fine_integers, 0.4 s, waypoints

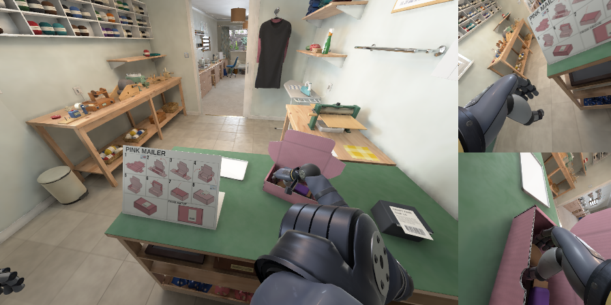R 264 -638 19, -3 -28 -96, 99 -14 1, 56, tips 15 12 124, 21 85 126, 4 81 126, -13 81 121, -27 83 109. L 495 191 181, 11 -8 -99, -82 56 -14, 33, tips 15 -23 125, 21 -71 125, 4 -71 125, -13 -71 121, -27 -74 109. Base. Head -48 36. Camera 108 -64 614, 54 -60 -59, -74 -67 0
26447,-63832,1906,22195,19198,-3015,5566,1451,1241,12441,2063,8499,12563,431,8115,12578,-1269,8083,12139,-2705,8275,10919,49525,19060,18139,-14381,27136,-1876,3332,1486,-2274,12467,2112,-7077,12544,377,-7136,12519,-1258,-7144,12141,-2737,-7384,10893,0,0,0,-8374,6299

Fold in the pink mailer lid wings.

26447,-63832,5906,22291,19216,-3055,5619,1445,1217,12442,2135,8291,12501,427,8123,12574,-1265,8105,12141,-2705,8370,10919,49579,19069,18132,-14342,27126,-1873,3349,1496,-2252,12468,2107,-7020,12541,379,-7142,12516,-1258,-6980,12133,-2743,-7330,10894,1,-3,5,-8366,6299
